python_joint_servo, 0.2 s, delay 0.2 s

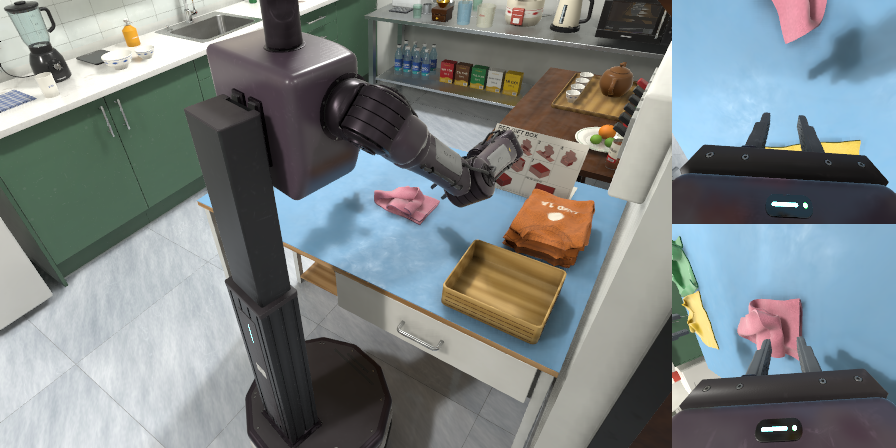R joints 43 17 -39 50 -76 -17 85, 541 -50 898, -5 58 -81, 17 -80 -58, 36. L joints 4 -4 18 101 -23 -96 -85, 481 291 931, 14 0 -99, -99 0 -14, 39. Torso joints 873. Base. Camera -449 -737 1739, 49 60 -63, 74 -67 -6
right.servo_j([0.755, 0.289, -0.687, 0.877, -1.325, -0.294, 1.477])
right.gripper.move(0.036)
left.servo_j([0.061, -0.073, 0.309, 1.769, -0.409, -1.680, -1.483])
left.gripper.move(0.039)
torso.move(0.873)
base.move(0.000, 0.000, 0.000)

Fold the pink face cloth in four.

right.servo_j([0.772, 0.257, -0.701, 0.847, -1.320, -0.300, 1.472])
left.servo_j([0.060, -0.074, 0.310, 1.770, -0.409, -1.680, -1.483])
base.move(0.001, -0.002, -0.023)
